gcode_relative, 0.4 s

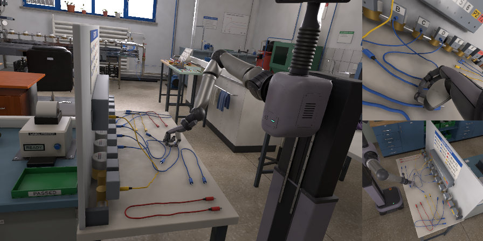R 398 -295 853, 18 33 -93, 88 -47 0, 0, tips 15 32 90, 16 43 91, 6 37 55, -8 35 48. Base. Camera 685 727 1352, -29 -90 -32, -96 27 10

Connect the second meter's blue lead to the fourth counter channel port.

G91 G1 X-0.3 Y0.2 Z-0.1 A0.1 B-0.1 C0.0 S13.3
M100 (thumb) -1.0 -8.1 -0.1
M100 (index) -1.5 9.1 0.0
M100 (middle) 0.0 0.0 3.6
M100 (ring) -0.2 -0.7 4.1
